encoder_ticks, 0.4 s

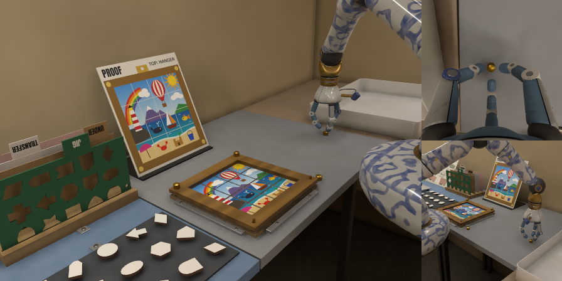R joints 18 53 -17 84 19 46 -121, 531 -261 857, 0 0 -100, 19 98 0, 31, tips 0 -24 147, 20 12 147, -21 12 147. Torso joints 577. Base. Camera -144 845 1321, 71 -60 -37, -66 -75 -6
2253,2655,1857,3003,2263,2566,671,31,0,-24,147,20,12,147,-21,12,147,577,0,0,2048

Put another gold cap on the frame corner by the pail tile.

2254,2660,1858,3003,2264,2560,671,31,0,-23,147,20,12,147,-20,12,146,577,0,0,2048
